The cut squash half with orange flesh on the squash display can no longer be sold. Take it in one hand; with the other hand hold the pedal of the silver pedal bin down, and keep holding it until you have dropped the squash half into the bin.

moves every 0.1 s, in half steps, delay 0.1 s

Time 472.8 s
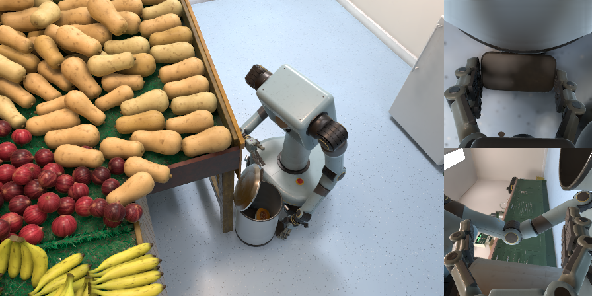C552 R553856514546486412502599485104e581826607 L582961456454589503511502599088e639842480

hold
R500500498 L500508504
L500502504
L500492504504500496500
L500478504
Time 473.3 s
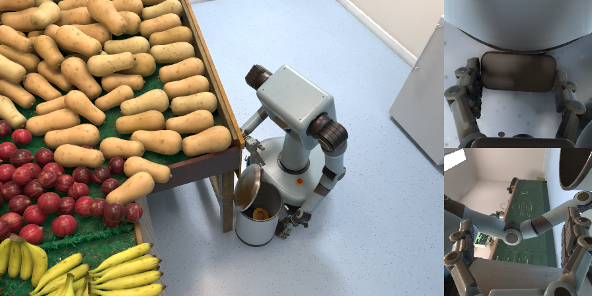C552 R553856513546486412502599485104e582826606 L582961456454589503511502599088e639842480

L500468502504502496500
L502472494502504496500
L509480483502508498500
L521490460502516500500
L537496437502522500500
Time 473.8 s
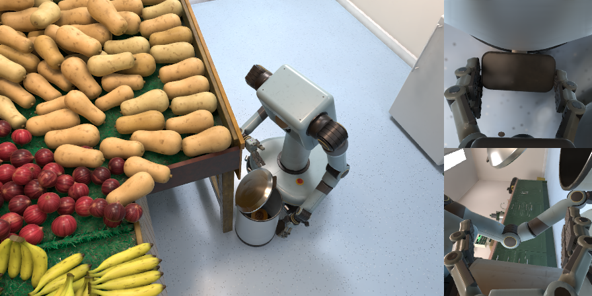C552 R553856513546486412502599485104e582826607 L583955454458591504513501599088e644840482

L552500426502522498500
L560500425500518498500
R500500502 L566500431500512498500
L573500438500506498500
L584502449
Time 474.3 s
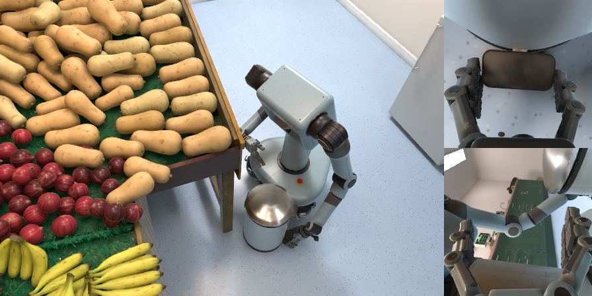C552 R553856513546486412502599485104e581826607 L594954437459590513531500595088e649839466

L587502461498496498500
L584504477498490496500
L575504494500486496500
L560502507500486498500
L545502516500486498500
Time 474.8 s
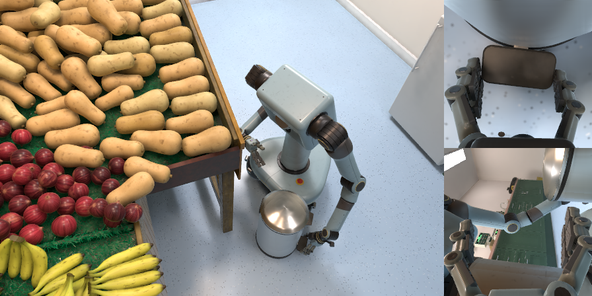C552 R553856514546486412502599485104e581826607 L613954429458590510526501597087e656834460

L529502518500488498500
L517502517500490498500
L509502513
hold
hold
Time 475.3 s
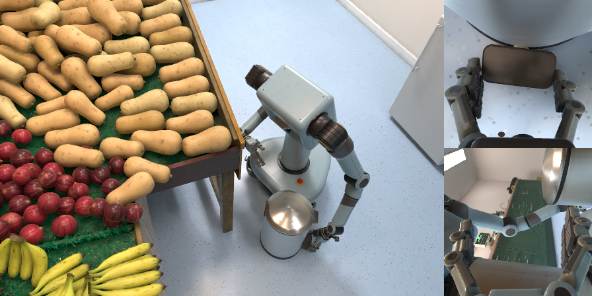C552 R553856514546486412502599485104e581826607 L620954432458590505516501599087e660832463

L504502502502500498517
hold
hold
hold
L500500500
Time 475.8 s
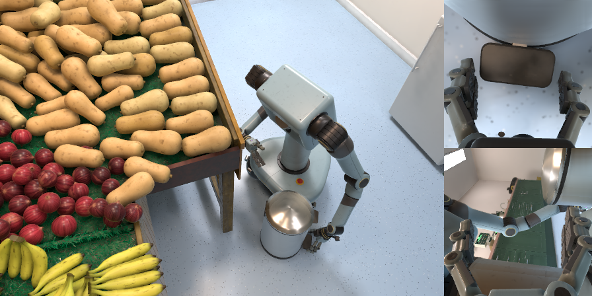C552 R553856514546486412502599485104e581826607 L620955433458591506515501599103e660832463

hold
L498500500
L496500500500504500500
L494500502500508500500
L492500501502510500500
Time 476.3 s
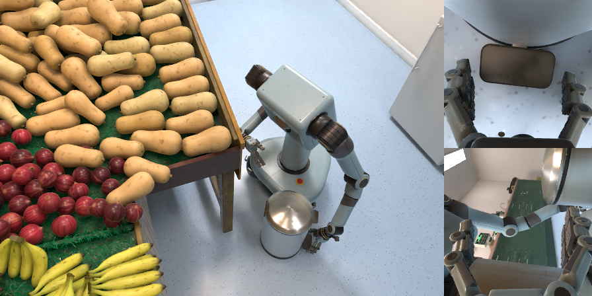C552 R553856514546486412502599485104e581826607 L620955433458591507517500599104e660832463

L490498501502512500500
L490498499502510500500
L494500502502508500500
hold
L498500500
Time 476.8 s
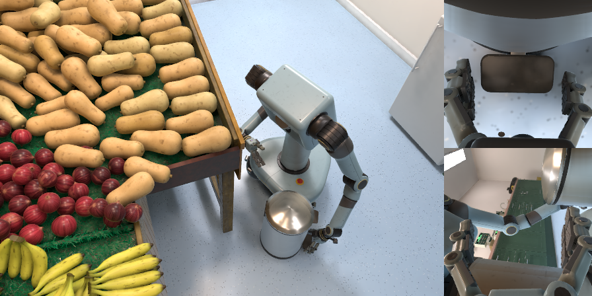C552 R553856514546486412502599485104e581826607 L618955433459591512526499597104e658833461

hold
L500498500500500500471
L500498500
hold
hold
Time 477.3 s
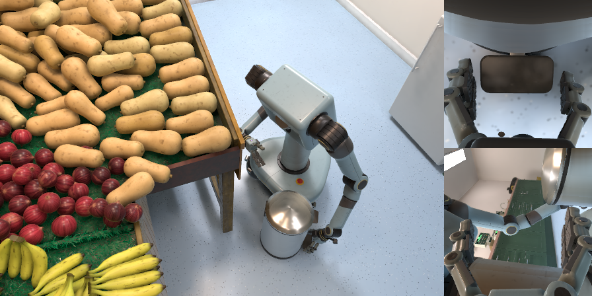C552 R553856514546486412502599485104e581826607 L617955433459591512526499597096e658833461

hold
hold
L508500497500500500490
L523500490500500500490
L543500489498496498490
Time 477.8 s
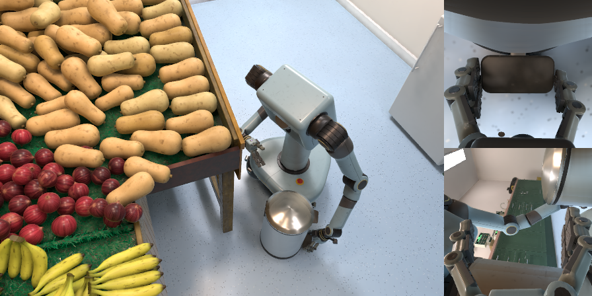C552 R553856514546486412502599485104e581826607 L618955433459590512526499597088e658833461

L558500497498488498500
L547502514500480498500
L522502532500478498500
L488502545500476498500
L464502551500474500500
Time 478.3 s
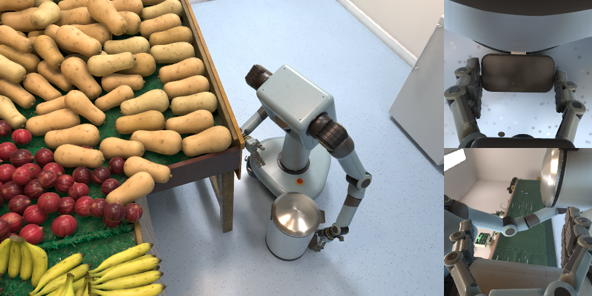C552 R553856514546486412502599485104e581826607 L626954434458591506514500599089e662831463

L448502552502476502500
R500500500 L438502545502478502500
L433502539502478502500
L429502534502476504500
L425500530502476504500
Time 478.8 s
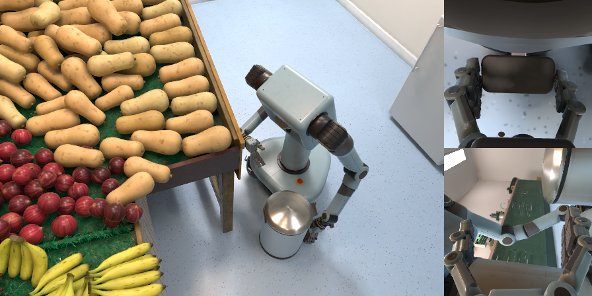C552 R553856514546486412502599485104e581826607 L615955445459591496490500600089e661831476

L422500524500476502500
L417500511500480502500
L414498499500484504500
L419498489500488502500
L423498480500492502500
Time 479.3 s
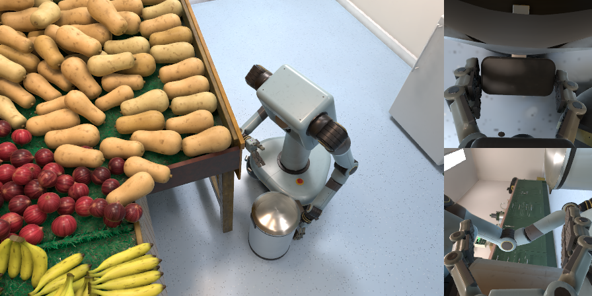C552 R553856514546486412502599485104e581826607 L597955450460591489471499596090e652836485

L436498475
L450498478498496504500
L469498485
L485498491
hold
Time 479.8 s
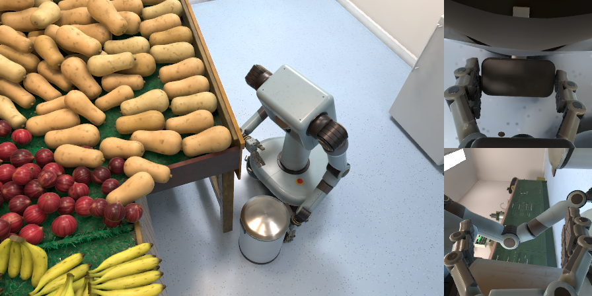C552 R553856514546486412502599485104e581826607 L583955446460591487467499594090e644839484

hold
hold
L485500489500500500500
L470500478500502500500
L453500460498504500500
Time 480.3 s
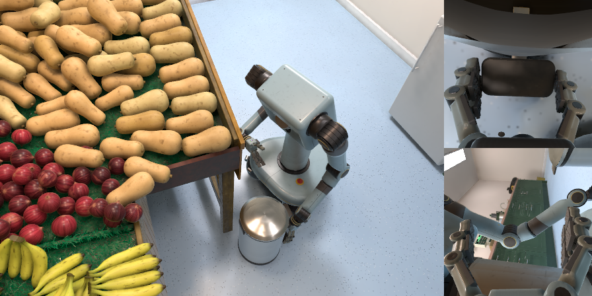C552 R553856514546486412502599485104e581826607 L582955445460591488468499595089e643840483

L444500449498506500500
L438498443498508502500
L438500443498508502500
L438500445498508500500
L436500449498508500500
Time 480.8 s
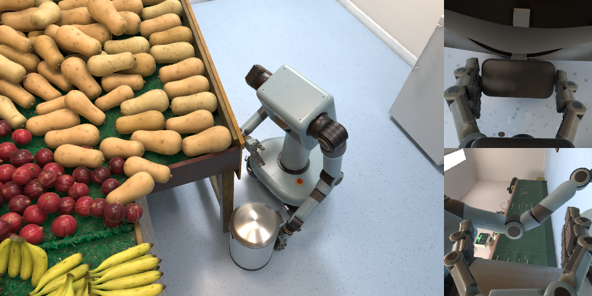C552 R553856514546486412502599485104e581826607 L568955432459591492477498597090e631844471

L430500452
L427500458498502502500
L427498464498502500500
L426498466498504500500
L424498466498504502500
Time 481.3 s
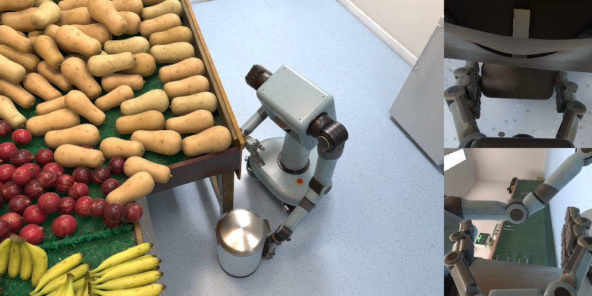C552 R553856514546486412502599485104e581826607 L550955421459591494482498598090e614846460

L425498464498504502500
L432498466498504500500
L440498469500504500500
L452498474
L463498481498502502500
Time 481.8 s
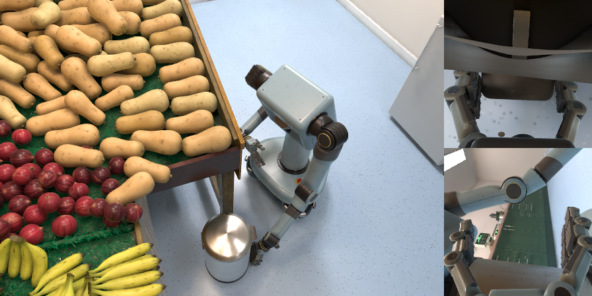C552 R553856514546486412502599485104e581826607 L534955414459591496487498599090e597843450

L479500490498500500500
hold
hold
L500500500
hold
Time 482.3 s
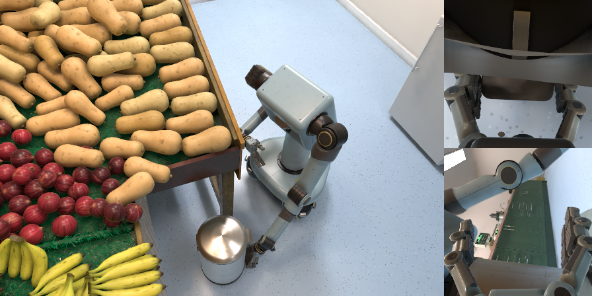C552 R553856514546486412502599485104e581826607 L529955411458591496488499599090e589839445

hold
L500500500498498500514
hold
hold
L500500500500500500500
hold
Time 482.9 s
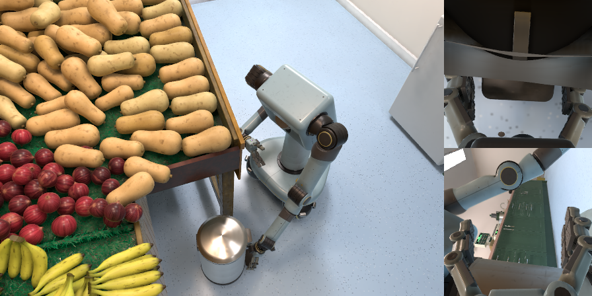C552 R553856514546486412502599485104e581826607 L529955411458591495487499599104e589839446

L502490502502498502500
L507478507502496502500
L511464513500486506500
L507452517495476512500
L502450524495472514500
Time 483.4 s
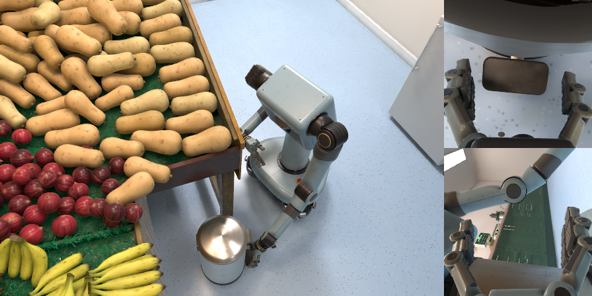C552 R553856514546486412502599485104e581826607 L530949413456589492480499598104e599843452

L494454526495472514500
L484462523495476512500
L474472518497480510500
L469484508
L470494500
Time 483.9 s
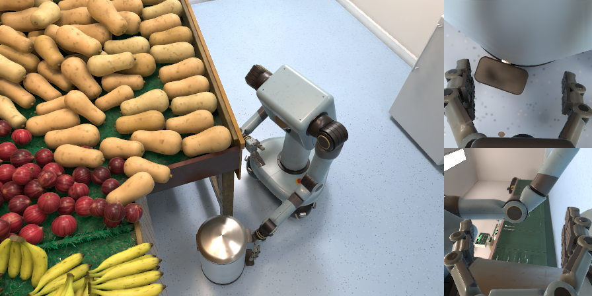C552 R553856514546486412502599485104e581826607 L527939418451584479460499591104e610846468

L469498491
L467498491
L465498489
L461498487
L457496485498498502500
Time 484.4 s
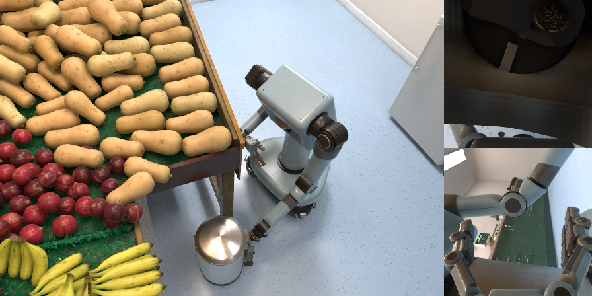C552 R553856514546486412502599485104e581826607 L518939416451585479460499592104e600845464

L457496485
L457496485
L457496487
L457496487
L455498484
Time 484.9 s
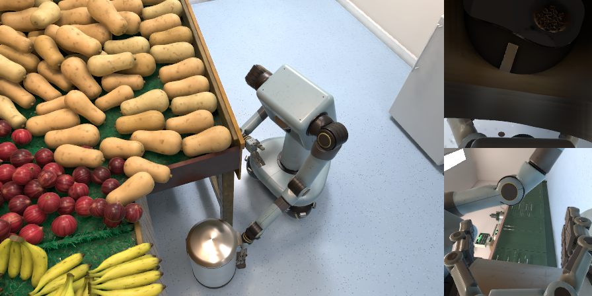C552 R553856514546486412502599485104e581826607 L508939413451584479459499591104e592843460

L457498485
L461498487
L469498489
L479498492
L488498495
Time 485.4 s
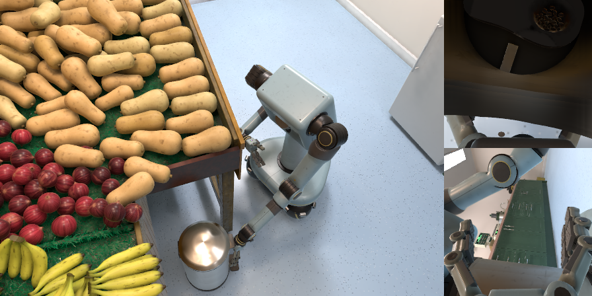C552 R553856514546486412502599485104e581826607 L499939410450584478459499591104e579837453

hold
L498498500
hold
L500498500
L512498503
L527496508
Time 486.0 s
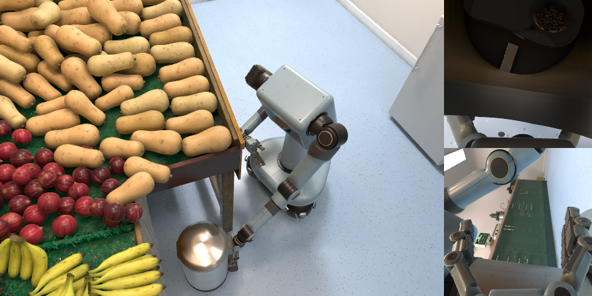C552 R553856514546486412502599485104e581826607 L498938409450584478459499591104e577836451

L555492516
L573482520
L584470523
L583462521
L575462518
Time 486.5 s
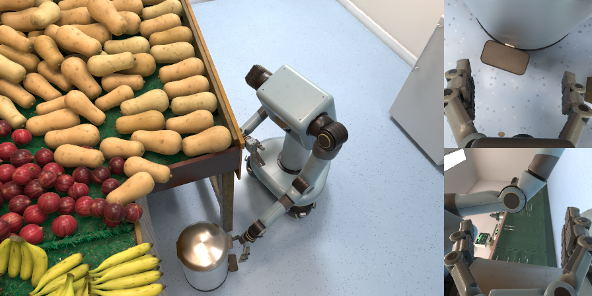C552 R553856514546486412502599485104e581826607 L517932414451584478459500591104e603846467

L563466513
L545474510
L528482506
L514492503
hold
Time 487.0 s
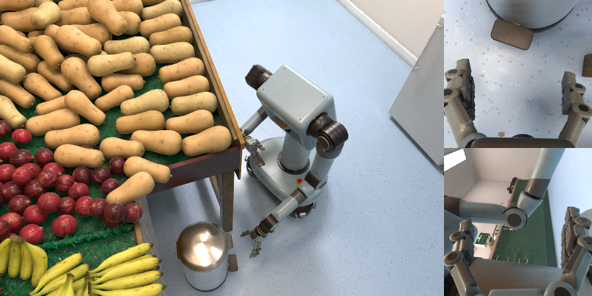C552 R553856514546486412502599485104e581826607 L528926417450584478459500591104e616846472

hold
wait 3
L500500498
hold
hold
hold
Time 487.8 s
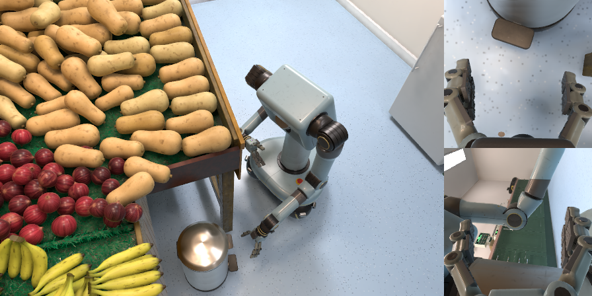C552 R553856514546486412502599485104e581826607 L528926416450584478459499591104e616846472

hold
hold
hold
hold
hold
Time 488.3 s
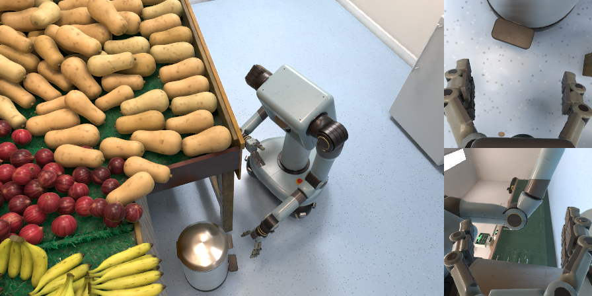C552 R553856514546486412502599485104e581826607 L528926416450584478459499591104e616846472

hold
hold
hold
hold
hold
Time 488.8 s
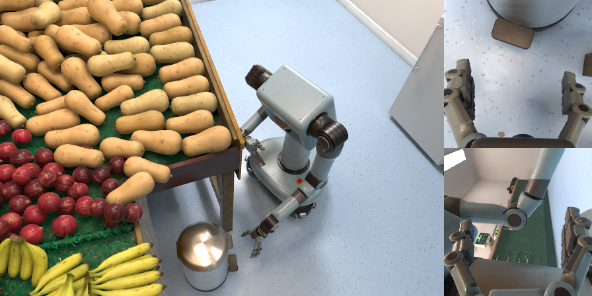C552 R553856514546486412502599485104e581826607 L528926416450584478459499591104e616846472

done
